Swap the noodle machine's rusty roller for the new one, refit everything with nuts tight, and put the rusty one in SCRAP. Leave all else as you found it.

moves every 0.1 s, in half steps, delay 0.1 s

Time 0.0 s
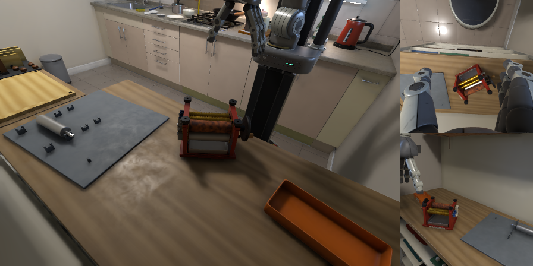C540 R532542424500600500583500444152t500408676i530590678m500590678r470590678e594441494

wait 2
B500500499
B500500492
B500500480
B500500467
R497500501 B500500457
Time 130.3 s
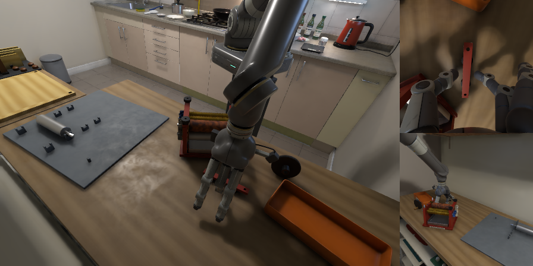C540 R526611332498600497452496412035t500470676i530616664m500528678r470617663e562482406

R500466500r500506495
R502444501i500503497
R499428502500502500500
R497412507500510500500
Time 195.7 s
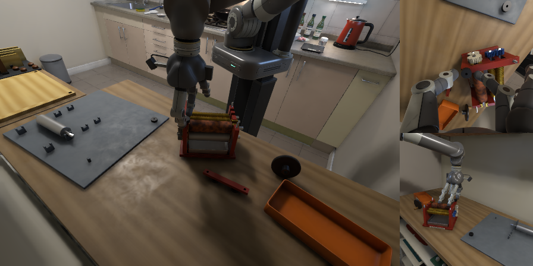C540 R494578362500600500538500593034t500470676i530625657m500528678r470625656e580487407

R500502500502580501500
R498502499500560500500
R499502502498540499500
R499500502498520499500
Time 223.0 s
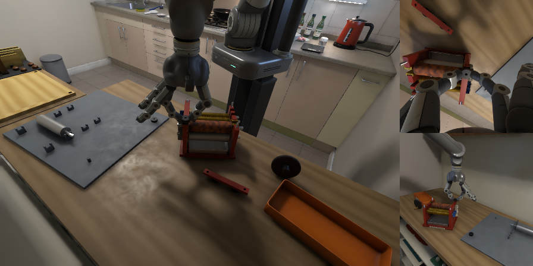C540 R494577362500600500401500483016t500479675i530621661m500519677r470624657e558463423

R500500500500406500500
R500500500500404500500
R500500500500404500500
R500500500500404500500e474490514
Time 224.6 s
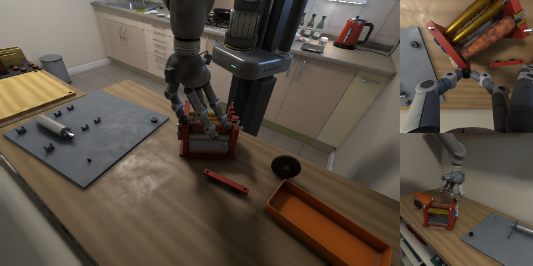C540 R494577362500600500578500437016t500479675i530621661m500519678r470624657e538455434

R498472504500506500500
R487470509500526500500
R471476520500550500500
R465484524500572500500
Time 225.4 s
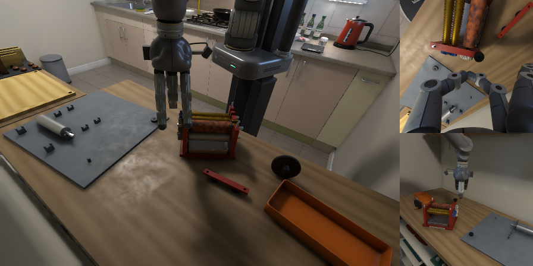C540 R483570369500600500506500400000t500492670i530621661m500508674r470625657e540454435

R455500530500596500500i500506495
R456500528500596500500
R454502529500596500500i500502498
R454506529502596501500
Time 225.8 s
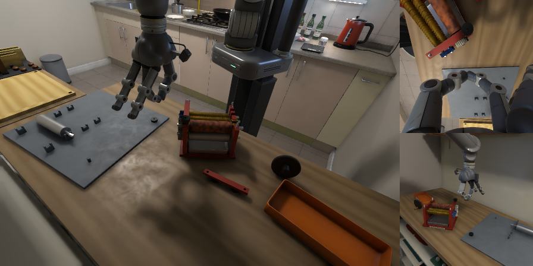C540 R473570376500600500436500423000t500492670i530626656m500508674r470625657e540456433

R454514529502596501500e504524467
R454522529500596500500e502530461
R455532530500594500500e498534457
R456552528500592500500
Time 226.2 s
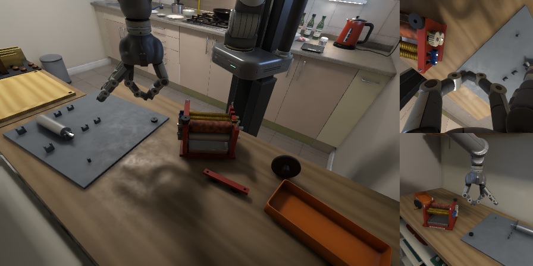C540 R462574383501600500401501487000t500492670i530626655m500508674r470625657e540461426

R460572525499584502500
R469588519499564502500
R481594513499540502500
R491588509499520502500
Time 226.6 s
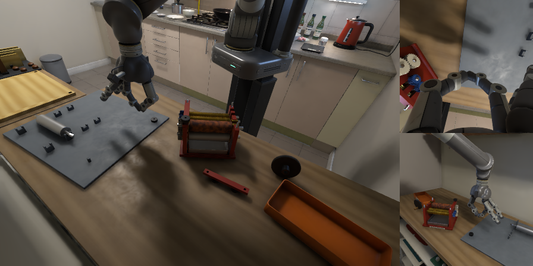C540 R455591387501600500410501543000t500492670i530626655m500508674r470625657e537472415

R498578504
R500556500499500502500e490532478
R502538501
R502526501
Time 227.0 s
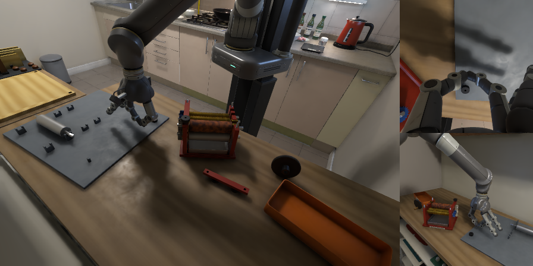C540 R454607388500600500412500548000t500492670i530626655m500508674r470625657e533481408

R500520500500500500500
R500510500
hold
hold
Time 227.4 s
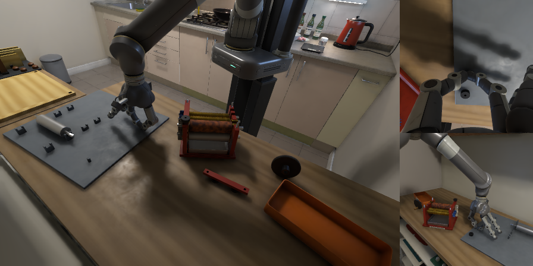C540 R454610388500600500412500548000t500492670i530626655m500508674r470625657e532483406

R500500500
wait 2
R500500500
hold
R500502500
hold
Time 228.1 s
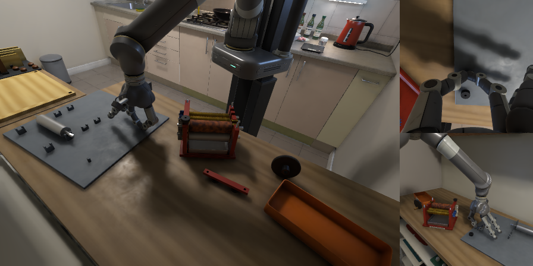C540 R454610388500600500412500548000t500492670i530626655m500508674r470625657e532483406

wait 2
Rt500501500i500499501m500489494r500501499
Rt500490504m500508503r500499500
Rt500485504m500518503
Rt500478504i500499501m500520503r500502498
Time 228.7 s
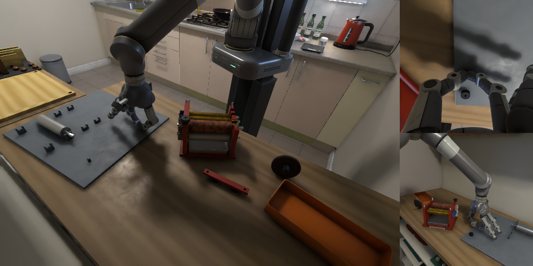C540 R454610388500600500412500548000t500489671i530626656m500509675r470624658e532483406

Rt500475503m500528502
Rt500471502m500529501r500505496
Rt500467501m500531501r500505496
Rt500465500m500540498r500503498
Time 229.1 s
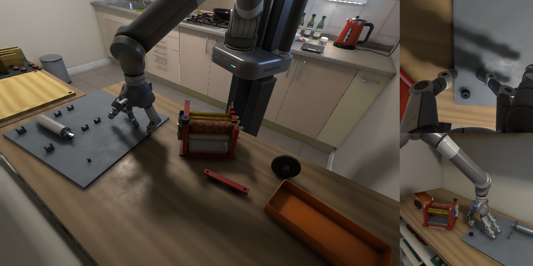C540 R454610388500600500412500548049t500464675i530625657m500536678r470622659e532483406

Rt500469500m500546495
Rt500468499m500550490
R500492500t500497502m500493500
R500474500t500520499m500481503
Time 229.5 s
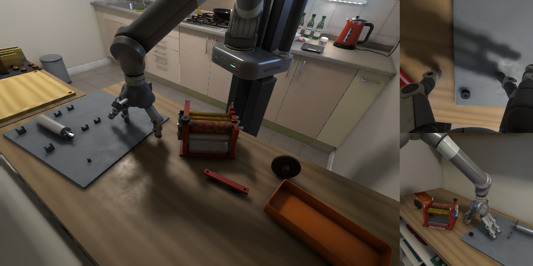C540 R454610388500600500412500548139t500426676i530625657m500588675r470624657e532483406

R500452500t500521499m500478504
R500430500t500509498m500486501
R503412497500496500500t500497499m500486501
R512402492500490500500m500486501
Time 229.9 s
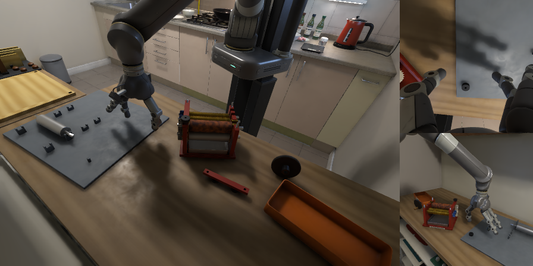C540 R454600388500600500412500548105t500441676i530625657m500569677r470625657e534478410

R525402485501482498500t500499500m500487501e537454535
R541410473503472499500t500505500m500488500
R558424461503460499500t500509500m500489500
R573444452501448498500t500510500m500488500
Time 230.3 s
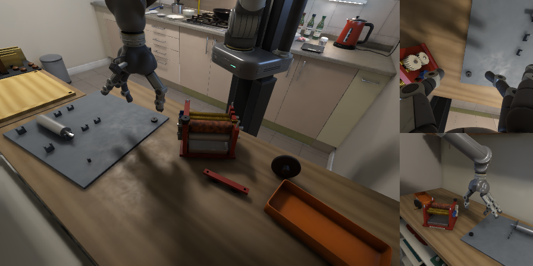C540 R460579384500600500407500536091t500438676i530625657m500552678r470625657e542467418

R583464448501442498500t500509500m500488500
R588482443500440500500t500508500m500488500
R588492443500440500500t500511500m500488500
R581498447501442498500t500512500m500494500
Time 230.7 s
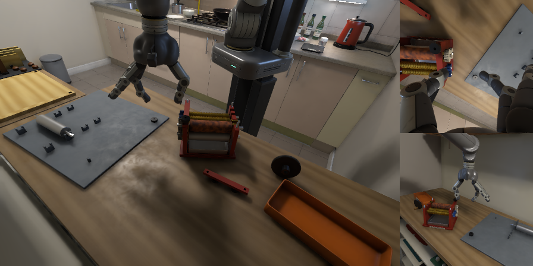C540 R477570373500600500400500493067t500448676i530625657m500539678r470625657e550460426

R569500455501452498500t500512500m500494500
R550500468501466498500t500512500m500496500e517500501
R531500481498480499500t500512500
R512500492498492499500t500506498i500498501m500489497r500498502
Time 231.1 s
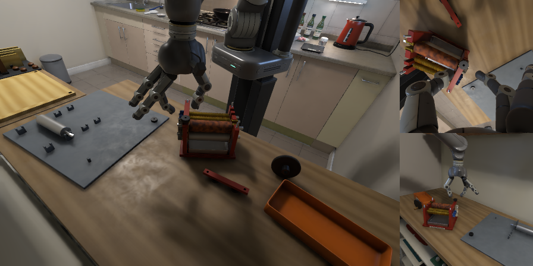C540 R493570363500600501410500457046t500461676i530625657m500530678r470625657e554458428

Rt500503500i500499500m500499500r500500501
Rt500506499i500499500m500493498r500499501
Rt500514496i500496504m500483494r500495504
Rt500501500i500501499m500501500r500500499
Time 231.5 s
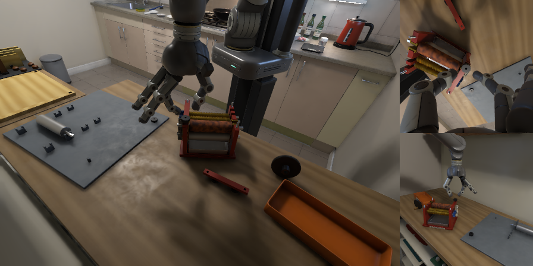C540 R494570362500600500411500454034t500468676i530623658m500525677r470625657e555458428

Rt500498501i500502499m500508502r500505496
Rm500513504r500503497
Rr500503497
Rr500505496
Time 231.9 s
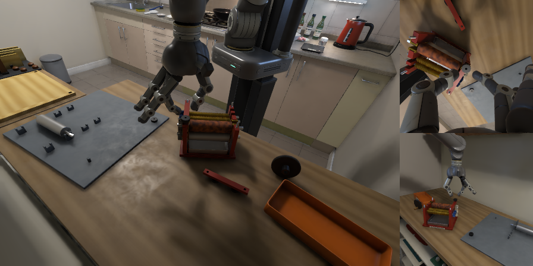C540 R494570362500600500411500454031t500471675i530625657m500525677r470621661e554458428

Rr500503497
R500504500
R500516500r500505496
R499524502500502500500
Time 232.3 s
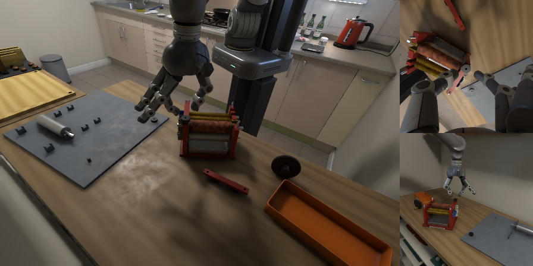C540 R494570362500600500411500454034t500470676i530625657m500528678r470618663e554458428

R499526502500508500500
R500524500500516500500
R500520500500520500500r500503497
R500514500500518500500r500503497
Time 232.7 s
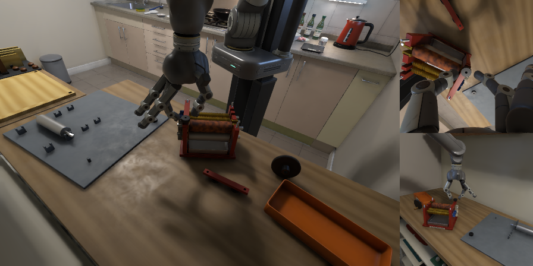C540 R494576362500600500408500460034t500470676i530625657m500528678r470622659e555460425

hold
hold
hold
Rt500505500m500495500r500503497
hold
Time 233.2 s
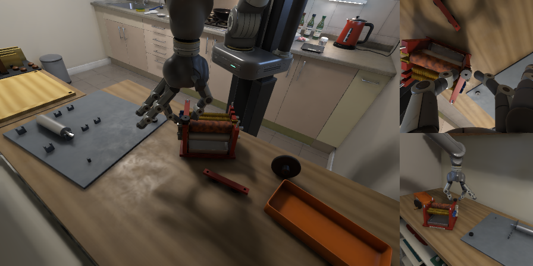C540 R494577362500600500405500468034t500470676i530625657m500528678r470622659e555461424

Rm500495500
Rt500505500m500495500r500503497
Rt500505500m500495500
Rm500495500
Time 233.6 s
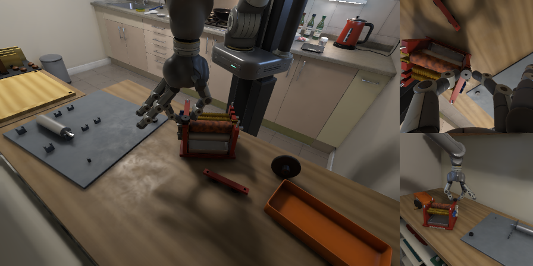C540 R494577362500600500405500467023t500475676i530625657m500522678r470621660e555461424

Rt500504499m500493498r500503497
Rt500514494i500496503m500477490r500500499
Rt500525489i500493506m500463480r500497503
Rt500528486i500490508m500459476r500494505
Rt500528487i500492506m500459477r500494505
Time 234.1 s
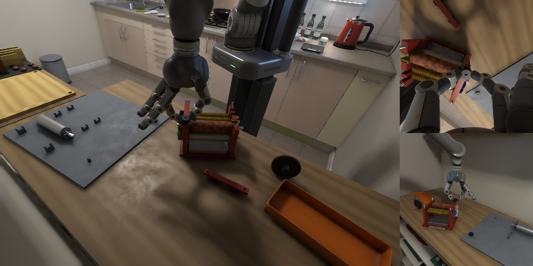C540 R494578362500600500405500467018t500478675i530619662m500519677r470618663e555461424

Ri500494504r500493505
Rr500494504
Ri500501500r500496503
Rr500495503
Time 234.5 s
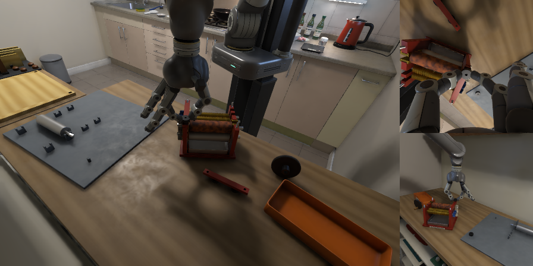C540 R494578362500600500405500467017t500478675i530606672m500519677r470610669e555461424

hold
Ri500506495r500506495
Ri500512491r500513491
Ri500513490r500514489
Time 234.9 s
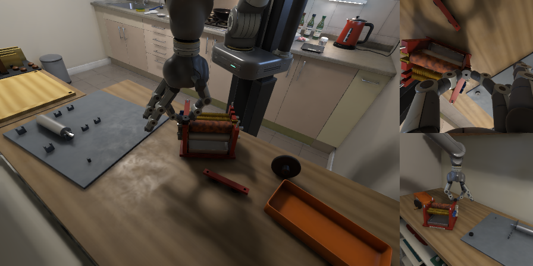C540 R494578362500600500405500467017t500478675i530609669m500519677r470607671e555461424

Ri500514489r500513489
Rr500506495
hold
Rr500506495
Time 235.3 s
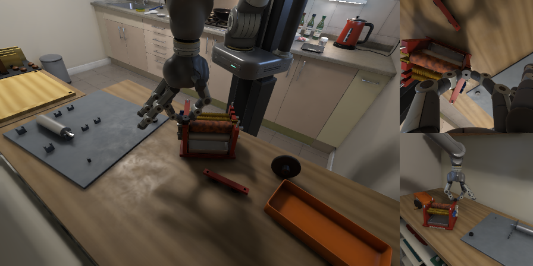C540 R494578362500600500405500467017t500478675i530624657m500519677r470620662e555461424

Rr500506495
hold
hold
R500498500500484500500
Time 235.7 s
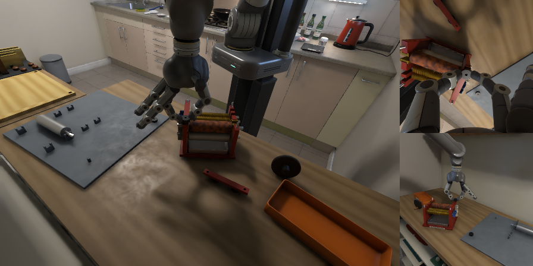C540 R494578362500600500405500467017t500478675i530626656m500519677r470626656e555461424

R500498500500464500500
R499498502500440500500
R499496502500420500500
R500496500500412500500e477488516
